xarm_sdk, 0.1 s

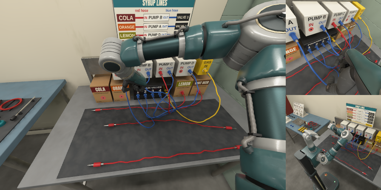R 523 2 263, 16 23 -96, 48 -87 -13, 17, tips 17 25 107, 17 69 108, 6 43 74, -10 40 66, -22 39 59. Base. Head -6 41. Camera 136 -10 567, 75 -8 -66, -10 -99 0
arm.set_servo_cartesian([522.9, 1.7, 262.7, -172.3, -14.3, 27.1])
arm.set_gripper_position(147)
arm.move_thumb(17.0, 24.8, 106.7)
arm.move_index(17.2, 69.3, 107.5)
arm.move_middle(5.8, 43.3, 73.8)
arm.move_ring(-9.8, 40.4, 65.8)
arm.move_little(-21.6, 39.5, 59.0)
base.move(0.0, 0.0, 0.0)
head.move(-5.9, 41.0)

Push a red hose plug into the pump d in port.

arm.set_servo_cartesian([522.4, 47.5, 264.3, -173.1, -15.5, 36.9])
arm.set_gripper_position(149)
arm.move_thumb(17.2, 24.3, 106.7)
arm.move_index(17.2, 69.2, 107.4)
arm.move_middle(5.8, 43.3, 73.9)
arm.move_ring(-9.9, 40.5, 65.9)
arm.move_little(-21.4, 39.5, 59.1)
base.move(0.0, -0.1, 0.0)
head.move(-5.9, 41.1)
